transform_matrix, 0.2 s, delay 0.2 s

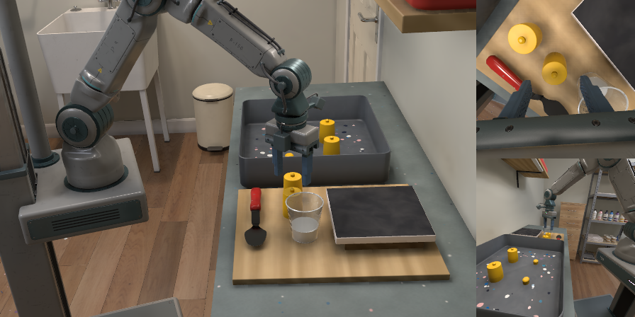R 482 -320 121, 0 1 -100, 54 -84 0, 66. Base. Camera 96 -1356 734, 22 86 -46, 96 -28 -6
matrix: 0.843 0.538 0.004 0.482 0.538 -0.843 0.006 -0.320 0.007 -0.003 -1.000 0.121; gripper: 0.066
base: 0.000 0.000 0.000

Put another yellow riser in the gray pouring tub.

matrix: 0.843 0.537 0.003 0.483 0.537 -0.843 0.005 -0.319 0.006 -0.003 -1.000 0.083
base: 0.000 0.000 -0.001
